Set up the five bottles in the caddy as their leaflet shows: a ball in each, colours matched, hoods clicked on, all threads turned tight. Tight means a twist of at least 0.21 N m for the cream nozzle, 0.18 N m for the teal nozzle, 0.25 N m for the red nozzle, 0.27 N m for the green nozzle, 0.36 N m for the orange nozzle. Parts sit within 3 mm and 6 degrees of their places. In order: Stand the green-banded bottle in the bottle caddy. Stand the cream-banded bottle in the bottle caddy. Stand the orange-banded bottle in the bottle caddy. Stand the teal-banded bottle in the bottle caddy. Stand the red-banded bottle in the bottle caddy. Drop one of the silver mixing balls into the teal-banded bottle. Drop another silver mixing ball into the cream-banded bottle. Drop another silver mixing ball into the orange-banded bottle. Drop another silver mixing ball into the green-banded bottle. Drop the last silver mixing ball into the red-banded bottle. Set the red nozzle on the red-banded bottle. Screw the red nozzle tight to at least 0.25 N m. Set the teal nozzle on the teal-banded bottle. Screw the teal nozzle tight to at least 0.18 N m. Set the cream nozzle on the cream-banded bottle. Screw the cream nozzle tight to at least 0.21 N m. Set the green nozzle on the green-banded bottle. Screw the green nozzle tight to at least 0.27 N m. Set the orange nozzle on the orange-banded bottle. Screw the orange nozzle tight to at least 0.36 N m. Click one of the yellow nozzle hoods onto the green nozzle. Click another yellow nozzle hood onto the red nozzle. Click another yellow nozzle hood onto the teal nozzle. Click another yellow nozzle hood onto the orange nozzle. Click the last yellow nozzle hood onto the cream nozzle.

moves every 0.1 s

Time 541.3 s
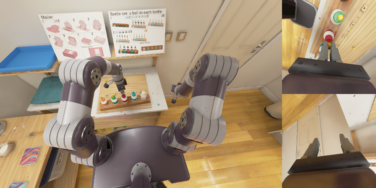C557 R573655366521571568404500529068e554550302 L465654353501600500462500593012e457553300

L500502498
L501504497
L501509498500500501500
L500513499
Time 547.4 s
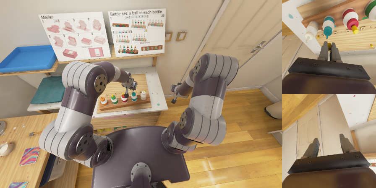C557 R573655366521571568404500529068e554550302 L485653360511594534405500531012e463551294

L505502482499503500500
L502505492
hold
hold
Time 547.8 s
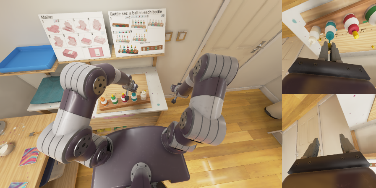C557 R573655366521571568404500529068e554550302 L486655356511594532405500533012e464550292

hold
hold
L500501500
L500504501
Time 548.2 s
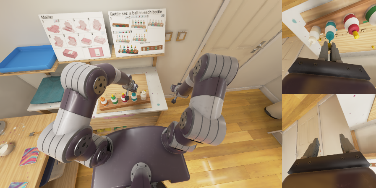C557 R573655366521571568404500529068e554550302 L486655357511594532405500533012e464551293

L499509500
L499514499
L499514499
L499512499
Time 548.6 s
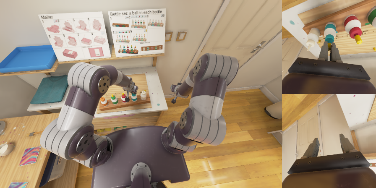C557 R573655366521571568404500529068e554550302 L486661357511594532405500533012e465554295

L499509499
L499508497
hold
hold
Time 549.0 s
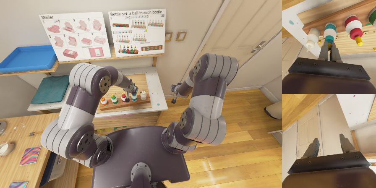C557 R573655367521571568404500529068e554550303 L486662358512593534405500533012e465554297

L499507499
hold
hold
hold
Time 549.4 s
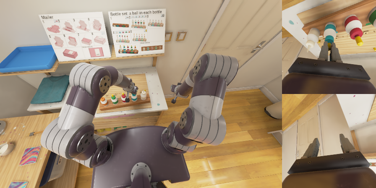C557 R573655366521571568404500529068e554550303 L486662358512593534405500533012e465554297

hold
hold
hold
hold
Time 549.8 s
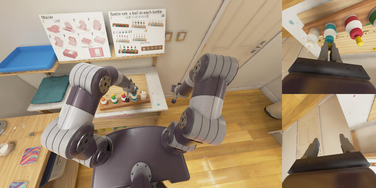C557 R573654366521571568404500529068e554550303 L486662358512593534405500533012e465554297

L499503498498500500515
L499500498
L500499500
L500496500
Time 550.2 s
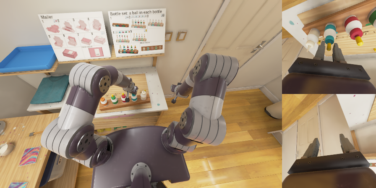C557 R573655366521571568404500529068e554550302 L486662357511594532405501533027e465554296

L499488499
L496477501501499500500
L485471510501496500500
L474473520500492500500
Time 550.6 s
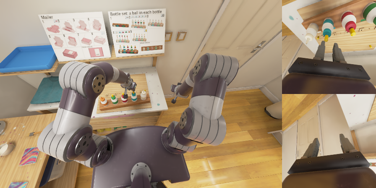C557 R573654366521571568404500529068e554550302 L481652361510594533404500529027e462550293

L464489530500489500500
L457507536500488500500
L454518538503487500500
L453523537506487500500
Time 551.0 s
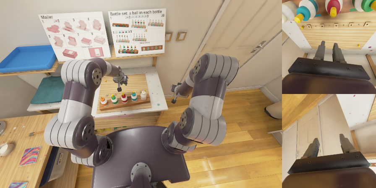C557 R573655366521571568404500529068e554550302 L464656376505593536401501511027e457555301

L454524535508489500500
L453524534510489500500
L452524533511489501500
L451525532510490501500
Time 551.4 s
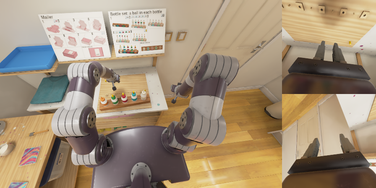C557 R574654366521571568404500529068e554550302 L444666391498588548400501495027e449566312

L451525532509490501500
L450525531509490501500
L450525529507491502500
L450526528504492501500
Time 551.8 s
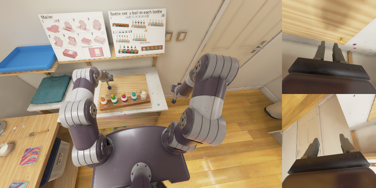C557 R574654366521571568404500529068e554550302 L423678405490583555402500482027e440581321

L452527527502493501500
L457526525502494501500
L469521519501495501500
L481515511501497501500
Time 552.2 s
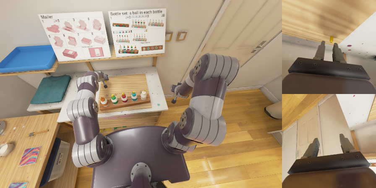C557 R574654366521571568404501529068e555550301 L408688415485583555403500474027e432600328

L492507504
hold
L500499499
hold
hold
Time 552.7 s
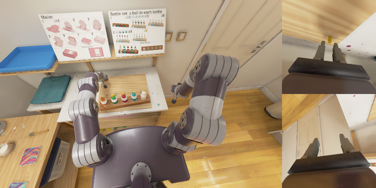C557 R574655366521571568404500529068e555550302 L406689416485582555404500474027e431603328

L497509504
L496517508
L496518507
L497513505
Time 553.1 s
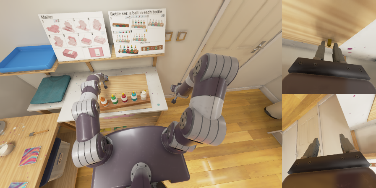C557 R574655366521571568404500529068e555550301 L405695419485582555404500474027e430612330

L499506502
hold
hold
hold
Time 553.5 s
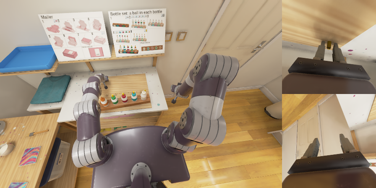C557 R574654366521571568404500529068e555550302 L405697420485582555404500474027e430615330

L500499499500499500479
hold
hold
L500499498
